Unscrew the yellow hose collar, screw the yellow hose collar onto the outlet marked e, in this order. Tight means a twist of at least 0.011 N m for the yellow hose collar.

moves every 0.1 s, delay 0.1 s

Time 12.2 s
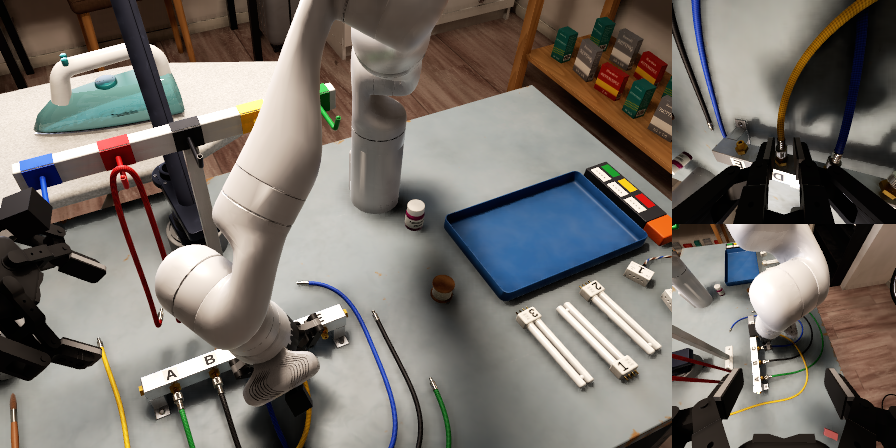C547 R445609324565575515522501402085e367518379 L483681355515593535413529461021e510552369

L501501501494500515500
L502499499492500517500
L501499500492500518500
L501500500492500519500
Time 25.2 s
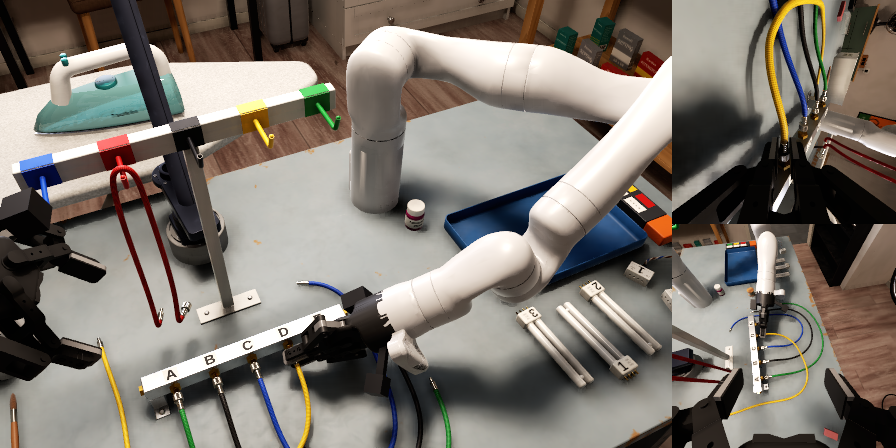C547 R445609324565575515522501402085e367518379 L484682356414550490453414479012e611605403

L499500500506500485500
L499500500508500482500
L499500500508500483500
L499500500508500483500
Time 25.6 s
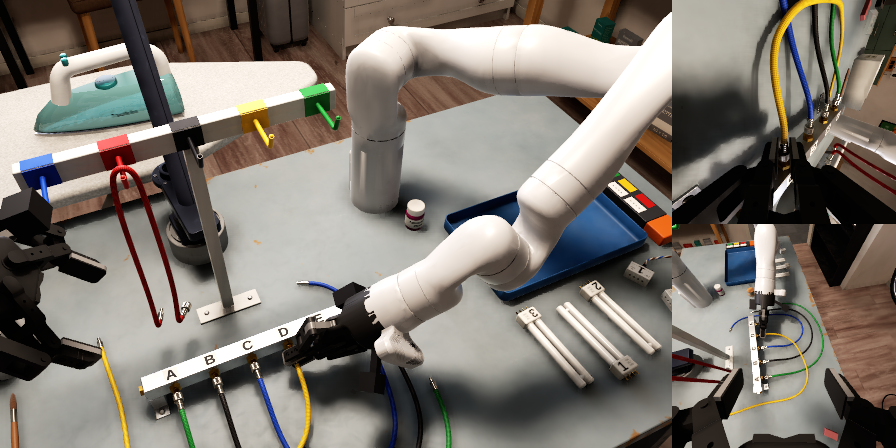C547 R445609324565575515522501402085e367518379 L484682356424565495439426472012e598583394

L499500500508500482500
L498500500508501482500
L498500500507501483500
L498500500507500483500
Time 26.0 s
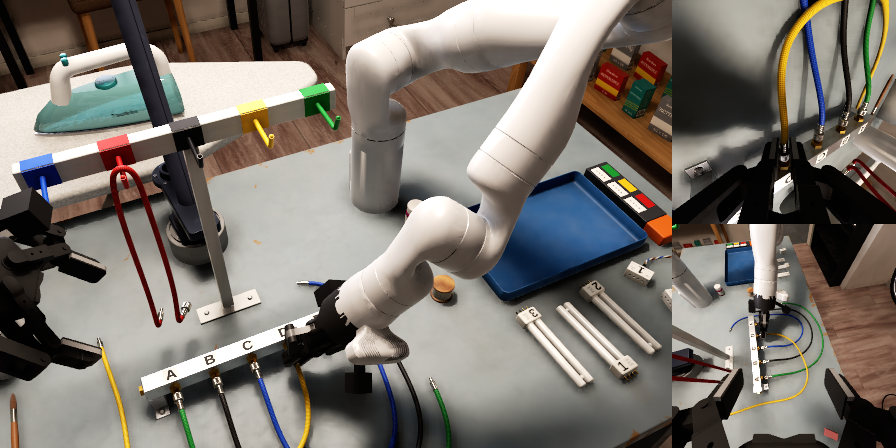C547 R445609324565575515522501402085e367518379 L484682356444583504421449465012e572558384

L498500500507500483500
L498500500507500483500e443483490
L498500500507500483500e447490490
L498499500507500482500e448495490
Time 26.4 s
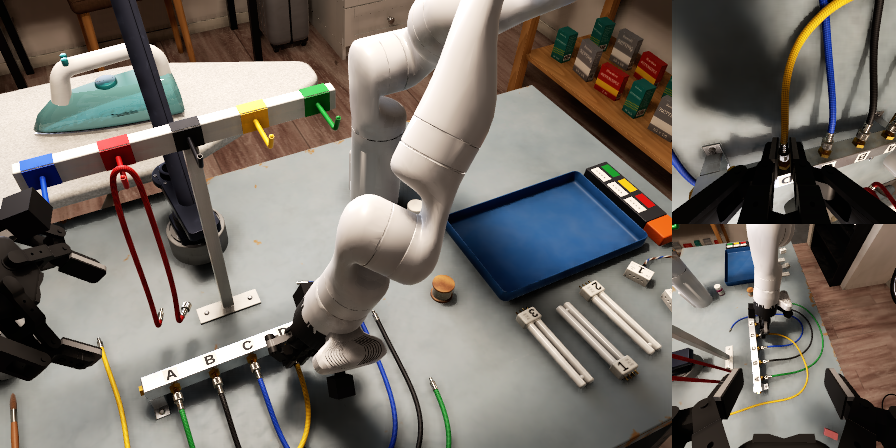C547 R445609324565575515522501402085e367518379 L484682356468594515411476461012e545546380

L497499500507500483500e451500489
L497499500507500483500
L497500500507500483500
L497500500508500483500
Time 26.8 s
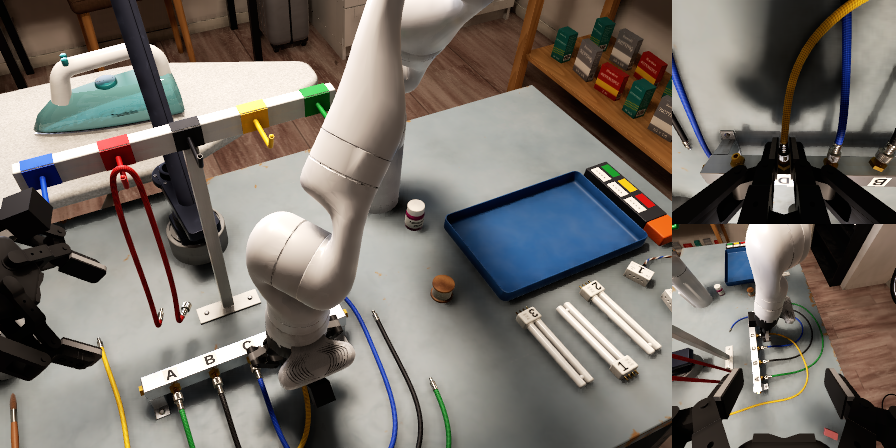C547 R445609324565575515522501402085e367518379 L484682356494596526409505459012e523546375

L497500500507500485510
L497500500504500491509
L498500500501500497500
hold
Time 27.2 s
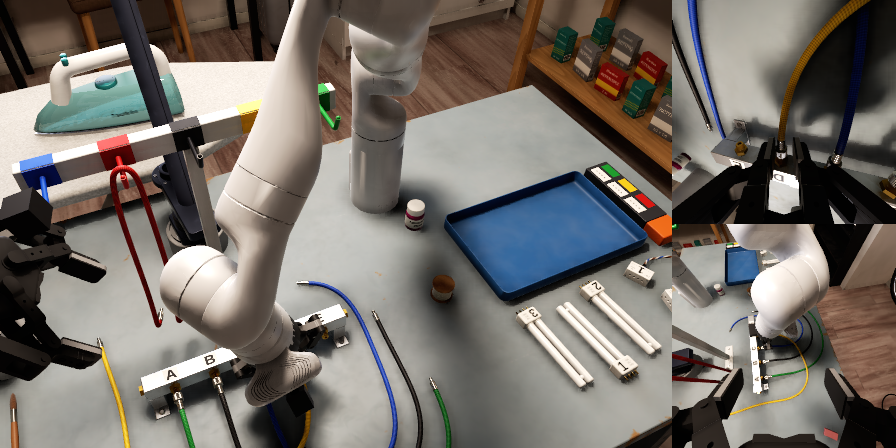C547 R445609324565575515522501402085e367518379 L482681356515593535412528461022e508552370

L501501501500500501500
L501500501497500508500
L501500500493500515500
L501499499492500517500
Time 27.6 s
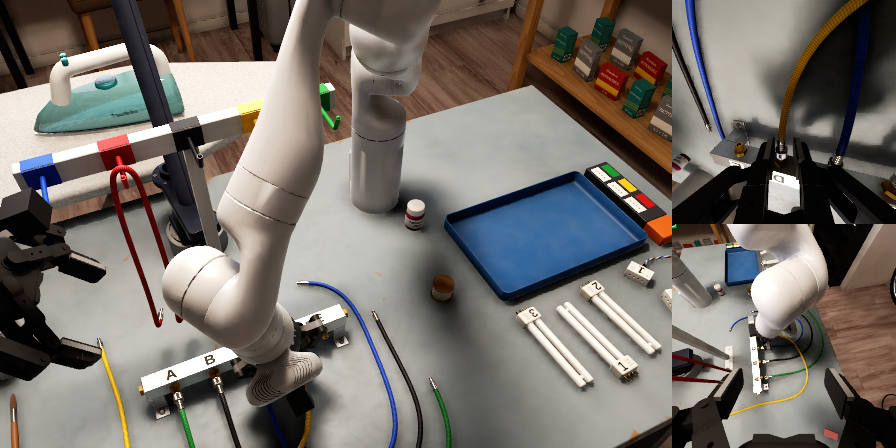C547 R445609324565575515522501402085e367518379 L483682356511593534411525461021e511551370

L501499500492500518500
L502499499492500518500
L501500500492499519500
L500500501492500519500
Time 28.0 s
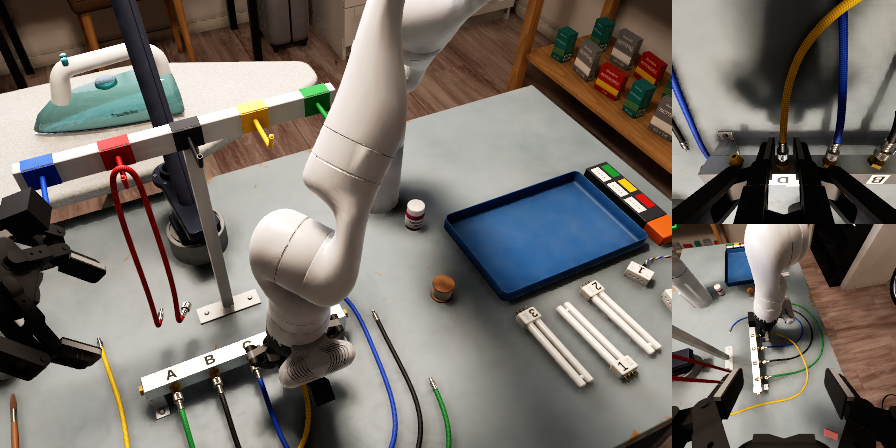C547 R445609324565575515522501402085e367518379 L483682355487597522408496460021e528545377

L502500500492500518500e560510510
L501500500492499518500e564517509
L502501500492499519500e566524510
L501500500492500519500
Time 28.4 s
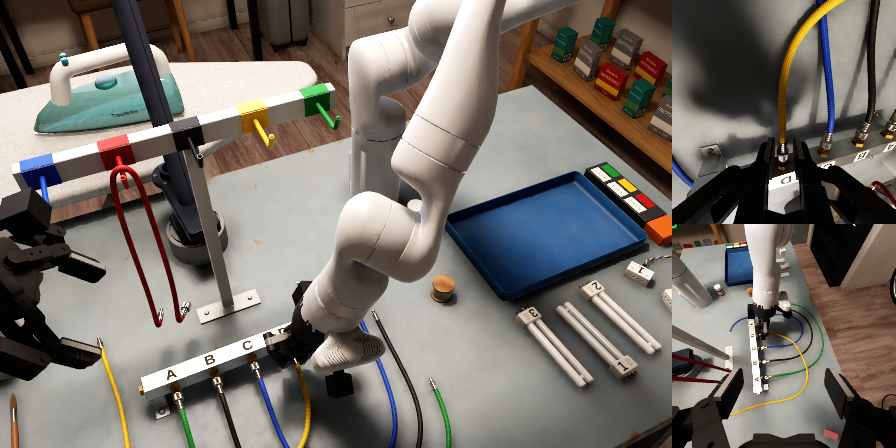C547 R445609324565575515522501402085e367518379 L483682356461592511413468462021e552548381

L501500501493500519500
L501501500493500519500
L501501500492500519500
L501501500492499519500
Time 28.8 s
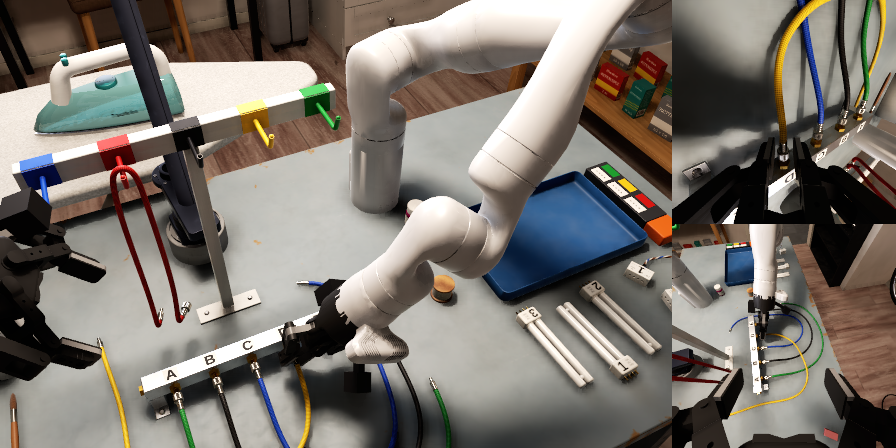C547 R445609324565575515522501402085e367518379 L484682356438578501426442468021e580564386

L501501501493499518500
L501500500492500518500
L500500500493500517500
L501501499496499511500
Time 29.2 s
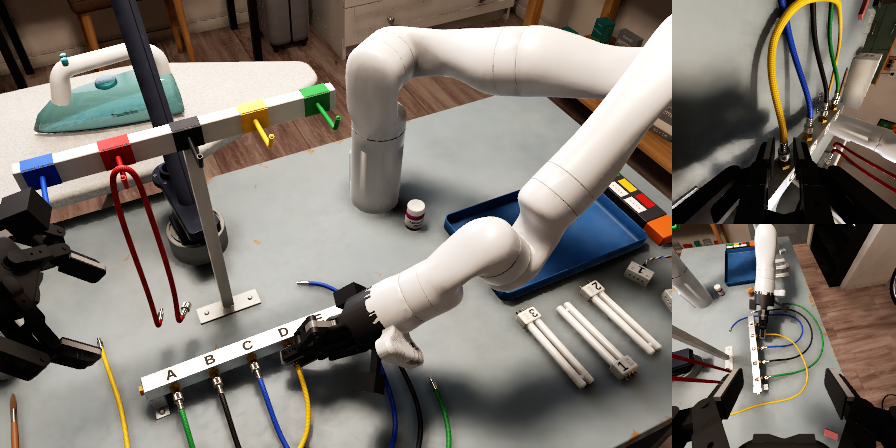C547 R445609324565575515522501402085e367518379 L484682356419558493445420476021e604592397

hold
hold
L500500501500500500487
hold
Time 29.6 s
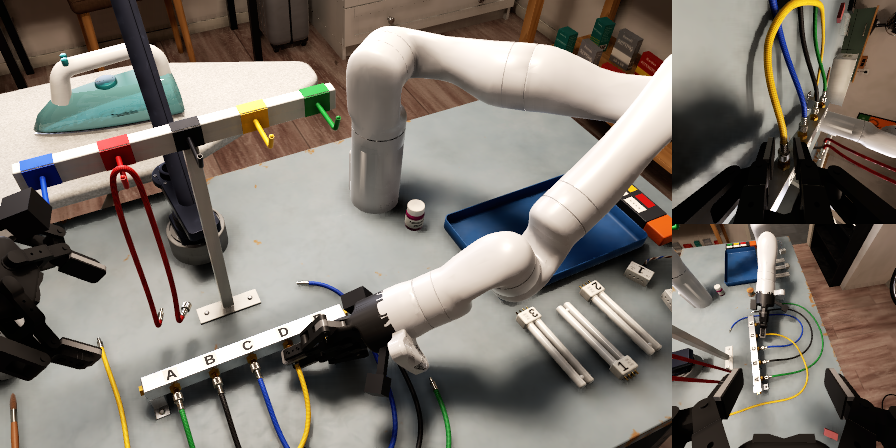C547 R445609324565575515522501402085e367518379 L484682356414550490453414479021e610604403

hold
hold
hold
L499500500500501500495
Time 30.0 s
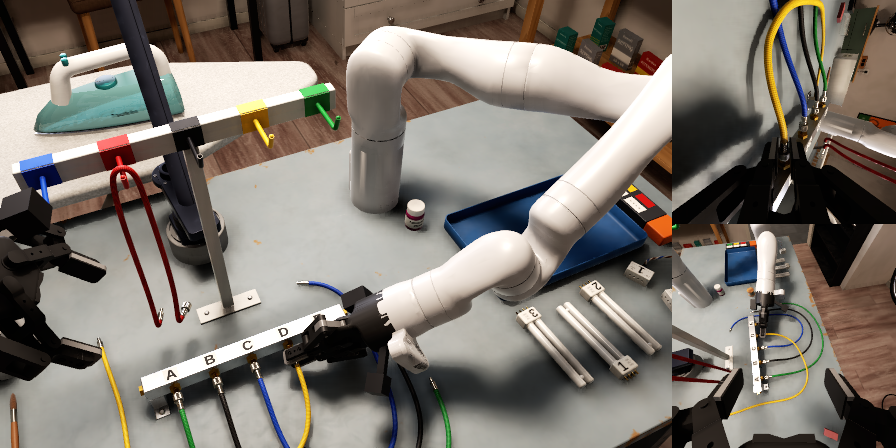C547 R445609324565575515522501402085e367518379 L484682356414550490453414479012e610604403

hold
L499500500500500500500
hold
hold
L499500500503500492500
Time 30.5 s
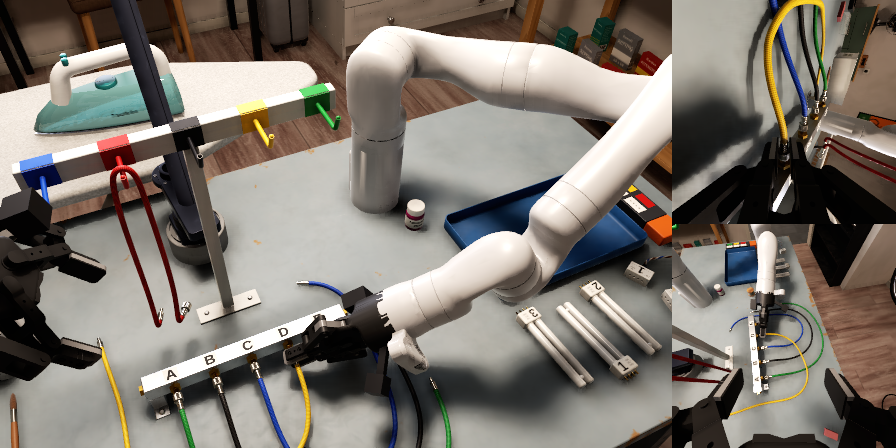C547 R445609324565575515522501402085e367518379 L484682356414550490453414479012e610604403

L499500500507500485500
L499500500508500482500
L499500500508500482500
L498500500508501482500
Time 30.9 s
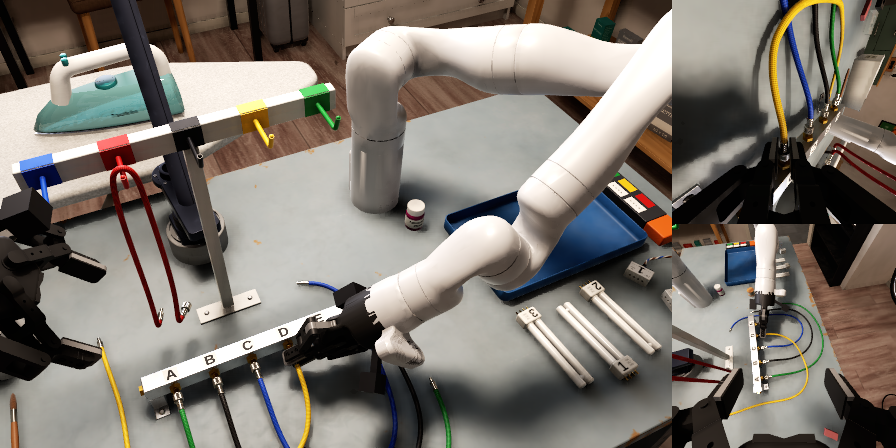C547 R445609324565575515522501402085e367518379 L484682356424565495439426472012e598582394

L498500500507501483500
L498500500507500483500
L498500500507500482500
L498500500507500482500e437468488
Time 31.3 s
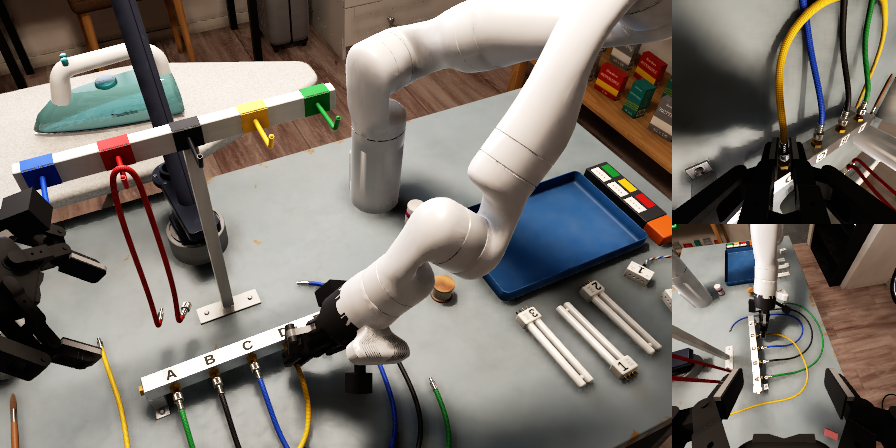C547 R445609324565575515522501402085e367518379 L484682356444583504422449465012e571557385

L498500500507500483500e442477490
L498500500507500483500
L498500500507500483500
L498500500507500483500
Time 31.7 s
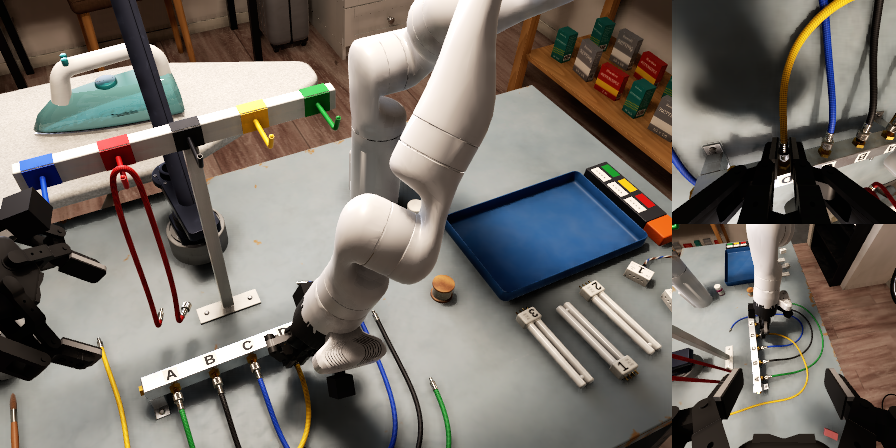C547 R445609324565575515522501402085e367518379 L484682356468594515411476461012e544546380

L498500499507500483500
L498500499507500483500
L498500498507500483500
L498500498507500483500
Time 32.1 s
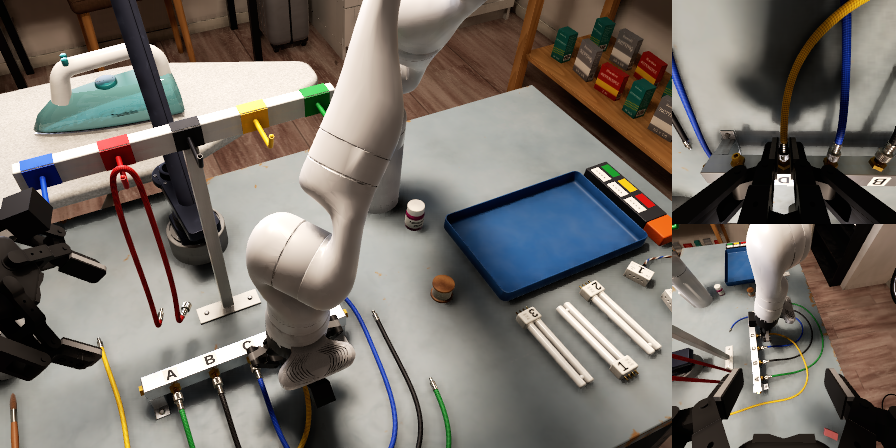C547 R445609324565575515522501402085e367518379 L484682355494596526409505459012e522546375

L499500497507500484500
L499500498505500489500
hold
hold
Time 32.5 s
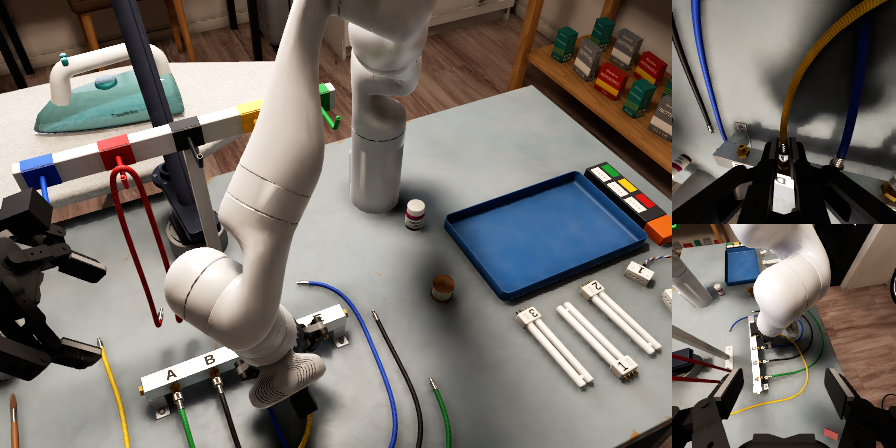C547 R445609324565575515522501402085e367518379 L484682355514593535413528461012e508552370

hold
L506499497
L512497495501500499500
L518497498501500498500
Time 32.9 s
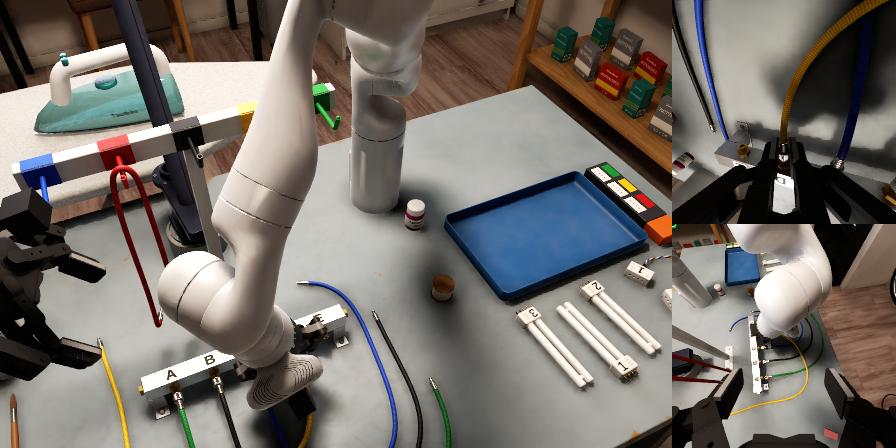C547 R445609324565575515522501402085e367518379 L484681354516592535413530461012e507552370

L518499503501500498500
L517500505501500498500
L516501507501500498500
L514503510501500497500
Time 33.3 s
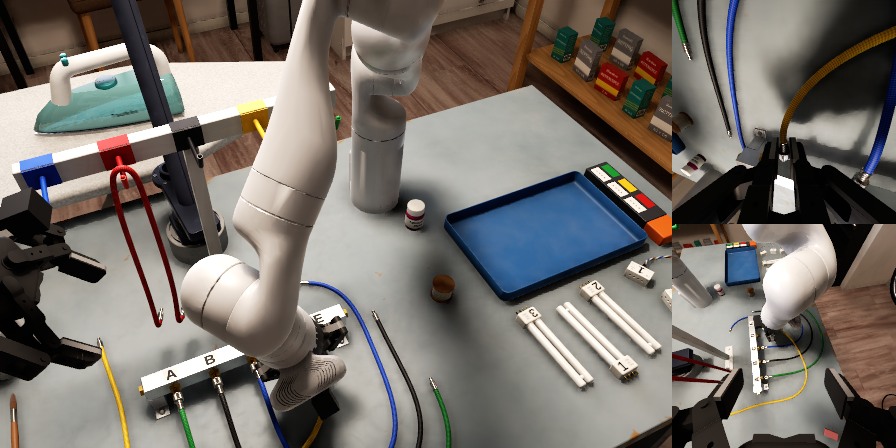C547 R445609324565575515522501402085e367518379 L492680355518591536414532461012e510551370

L511503510501500497500
L505502508
L501501505
hold
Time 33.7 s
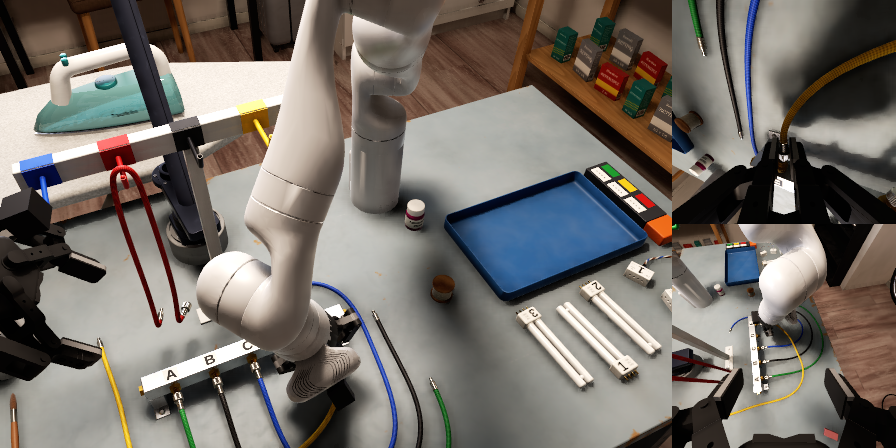C547 R445609324565575515522501402085e367518379 L496682359521590538415536462012e510550371

hold
hold
L500500502e504500500
L500500505
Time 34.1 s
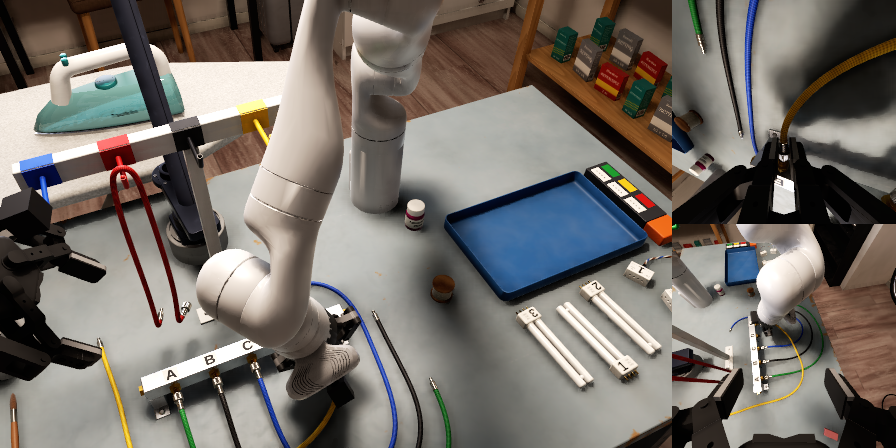C547 R445609324565575515522501402085e367518379 L496682359521590538415536462012e510550371

L500500505
L499500503
L499500503
L499500502500500502500
